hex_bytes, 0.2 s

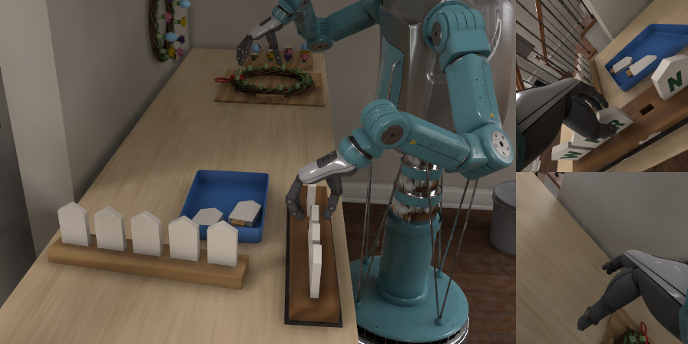R 17 455 1664, 0 100 0, -100 0 -7, 96, tips 15 -12 123, 21 106 124, 4 106 125. L 120 545 922, -2 100 1, 100 2 -1, 35, tips 15 -21 125, 24 -71 125, 7 -71 125. Base. Camera 658, 1 45 89, 100 -2 0

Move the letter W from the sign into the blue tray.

8008008008008008000008008008008008008008008008007807F16CE80080080099B7FF7F0801800800800800800800800800800
